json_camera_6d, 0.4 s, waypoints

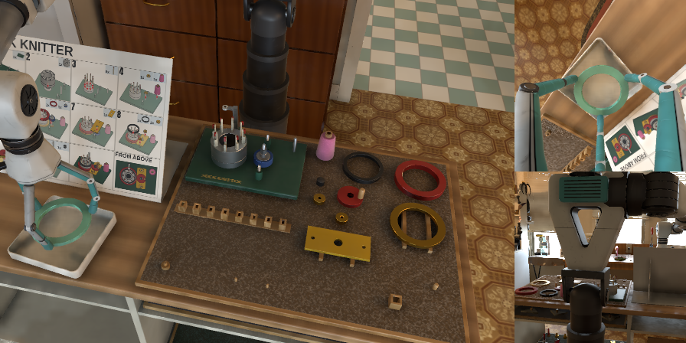R -377 93 895, -4 68 73, 4 -73 69, 105, tips 0 -56 199, 52 30 199, -52 31 199. Base. Camera 1583, 4 -69 -72
{"arm": {"position": [-0.377, 0.093, 0.895], "rotation": [-0.998, -0.058, 0.002, 0.043, -0.727, 0.685], "gripper": 0.105, "thumb": [0.000, -0.056, 0.199], "index": [0.052, 0.030, 0.199], "middle": [-0.052, 0.031, 0.199]}, "base": [0.000, 0.000, 0.000]}

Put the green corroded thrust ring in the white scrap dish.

{"arm": {"position": [-0.372, 0.116, 0.920], "rotation": [-0.998, -0.058, 0.002, 0.043, -0.727, 0.685], "gripper": 0.090, "thumb": [0.000, -0.032, 0.197], "index": [0.021, 0.012, 0.196], "middle": [-0.020, 0.012, 0.195]}, "base": [0.000, 0.000, 0.000]}
